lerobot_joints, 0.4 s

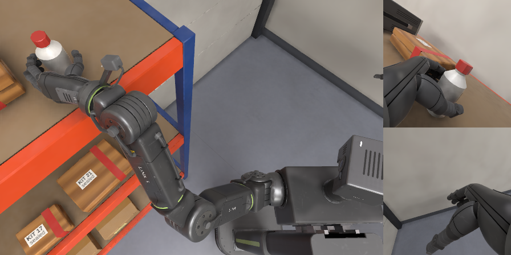R joints 12 147 34 126 -78 76 -29, 412 -229 1364, 74 16 -65, 21 -98 0, 81, tips 13 -10 103, 18 89 104, 3 90 105, -11 90 102, -24 88 86. L joints 32 134 5 62 79 -63 96, 249 685 1628, 90 37 -22, 34 -93 -16, 55, tips 13 -5 105, 18 -74 106, 4 -72 105, -10 -73 102, -23 -73 91. Torso joints 745. Camera -52 442 1996, 40 -3 -92, -1 -100 3
{"right_j1.pos": 12.3, "right_j2.pos": 146.7, "right_j3.pos": 33.9, "right_j4.pos": 125.9, "right_j5.pos": -78.2, "right_j6.pos": 76.1, "right_j7.pos": -29.5, "right_grip.pos": 100, "right_thumb_x.pos": 12.5, "right_thumb_y.pos": -10.3, "right_thumb_z.pos": 103.3, "right_index_x.pos": 17.8, "right_index_y.pos": 89.0, "right_index_z.pos": 104.3, "right_middle_x.pos": 3.3, "right_middle_y.pos": 89.6, "right_middle_z.pos": 105.3, "right_ring_x.pos": -10.6, "right_ring_y.pos": 89.9, "right_ring_z.pos": 102.2, "right_little_x.pos": -23.6, "right_little_y.pos": 87.9, "right_little_z.pos": 85.8, "left_j1.pos": 31.6, "left_j2.pos": 134.3, "left_j3.pos": 5.0, "left_j4.pos": 61.7, "left_j5.pos": 78.9, "left_j6.pos": -62.6, "left_j7.pos": 95.7, "left_grip.pos": 69, "left_thumb_x.pos": 12.8, "left_thumb_y.pos": -4.8, "left_thumb_z.pos": 104.6, "left_index_x.pos": 17.6, "left_index_y.pos": -73.8, "left_index_z.pos": 105.6, "left_middle_x.pos": 3.5, "left_middle_y.pos": -71.8, "left_middle_z.pos": 105.2, "left_ring_x.pos": -10.4, "left_ring_y.pos": -72.6, "left_ring_z.pos": 102.1, "left_little_x.pos": -23.5, "left_little_y.pos": -73.4, "left_little_z.pos": 91.3, "t1.pos": 745.1}

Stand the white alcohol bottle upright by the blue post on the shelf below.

{"right_j1.pos": 12.3, "right_j2.pos": 146.7, "right_j3.pos": 33.9, "right_j4.pos": 125.9, "right_j5.pos": -78.2, "right_j6.pos": 76.1, "right_j7.pos": -29.5, "right_grip.pos": 100, "right_thumb_x.pos": 12.5, "right_thumb_y.pos": -10.3, "right_thumb_z.pos": 103.3, "right_index_x.pos": 17.8, "right_index_y.pos": 89.0, "right_index_z.pos": 104.3, "right_middle_x.pos": 3.3, "right_middle_y.pos": 89.6, "right_middle_z.pos": 105.3, "right_ring_x.pos": -10.6, "right_ring_y.pos": 89.9, "right_ring_z.pos": 102.2, "right_little_x.pos": -23.6, "right_little_y.pos": 87.8, "right_little_z.pos": 85.8, "left_j1.pos": 31.6, "left_j2.pos": 134.3, "left_j3.pos": 5.0, "left_j4.pos": 61.7, "left_j5.pos": 78.9, "left_j6.pos": -62.6, "left_j7.pos": 95.7, "left_grip.pos": 54, "left_thumb_x.pos": 12.8, "left_thumb_y.pos": -11.0, "left_thumb_z.pos": 104.6, "left_index_x.pos": 17.5, "left_index_y.pos": -68.5, "left_index_z.pos": 105.6, "left_middle_x.pos": 3.5, "left_middle_y.pos": -64.0, "left_middle_z.pos": 105.3, "left_ring_x.pos": -10.3, "left_ring_y.pos": -64.7, "left_ring_z.pos": 102.1, "left_little_x.pos": -23.5, "left_little_y.pos": -62.7, "left_little_z.pos": 91.4, "t1.pos": 745.1}
